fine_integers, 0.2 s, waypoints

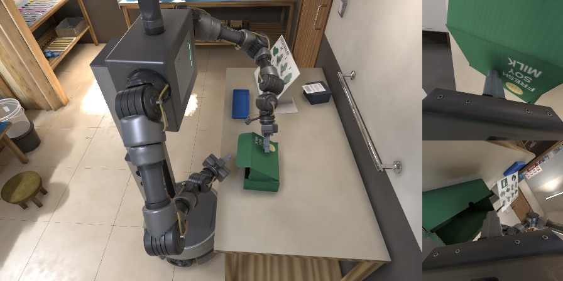R 286 -36 902, 44 87 -22, -79 49 37, 0. L 452 19 908, 11 -57 -82, 0 82 -57, 0. Base. Camera 368 -776 1821, -14 66 -74, 99 15 -5
28620,-3632,90227,-6699,18030,10461,0,45220,1944,90767,-443,29016,-9061,0,0,0,0

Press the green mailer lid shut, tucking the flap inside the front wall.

28852,-583,91547,-5101,19292,8205,26,45180,1952,90693,-440,29034,-9062,41,-11,2,-1
